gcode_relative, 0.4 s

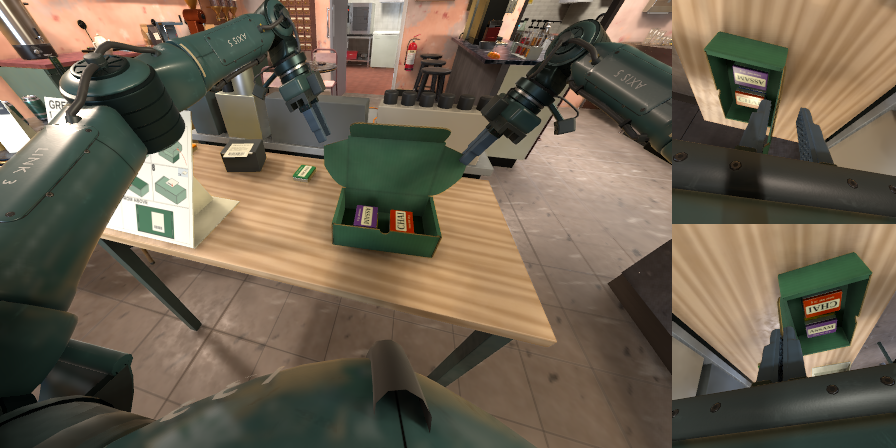R 616 -173 181, -1 45 -89, -100 2 2, 2. L 620 150 207, -3 -44 -90, 100 -1 -3, 30. Base. Head 11 43. Camera 111 16 409, 72 15 -68, 20 -98 0

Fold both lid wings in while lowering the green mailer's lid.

T1 G91 G1 X0.0 Y0.0 Z0.0 A0.0 B0.0 C0.0 S0.0
T2 G91 G1 X-1.5 Y-11.1 Z-21.5
